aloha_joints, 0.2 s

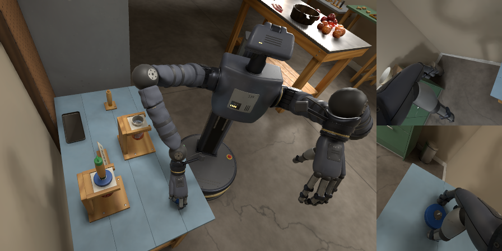R joints -63 140 32 111 45 -25 80, 543 -195 17, 0 0 -100, 93 37 0, 72, tips 15 3 125, 24 90 126, 6 90 126, -10 40 66, -22 39 59. L joints 118 19 -72 70 -103 101 -132, 594 85 451, 0 0 -100, -100 0 0, 96, tips 15 12 123, 21 -106 124, 4 -106 125, -13 -107 122, -28 -104 102. Torso joints 576. Base. Camera 904 -267 915, -65 4 -76, -16 97 19
[2.063, 0.333, -1.262, 1.218, -1.800, 1.759, -2.301, 1.00, 0.015, 0.012, 0.123, 0.021, -0.106, 0.124, 0.004, -0.106, 0.125, -0.013, -0.107, 0.122, -0.028, -0.104, 0.102, -1.095, 2.445, 0.566, 1.937, 0.790, -0.442, 1.396, 0.75, 0.015, 0.003, 0.125, 0.024, 0.090, 0.126, 0.006, 0.090, 0.126, -0.010, 0.040, 0.066, -0.022, 0.039, 0.059, 0.576, 0.000, 0.000, 0.000]

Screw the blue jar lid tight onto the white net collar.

[2.063, 0.333, -1.262, 1.219, -1.800, 1.759, -2.300, 1.00, 0.015, 0.012, 0.123, 0.021, -0.106, 0.124, 0.004, -0.106, 0.125, -0.013, -0.107, 0.122, -0.028, -0.104, 0.102, -1.095, 2.444, 0.566, 1.937, 0.789, -0.442, 1.396, 0.66, 0.015, 0.007, 0.125, 0.024, 0.086, 0.126, 0.006, 0.085, 0.126, -0.010, 0.040, 0.066, -0.021, 0.039, 0.059, 0.576, 0.000, 0.000, 0.000]
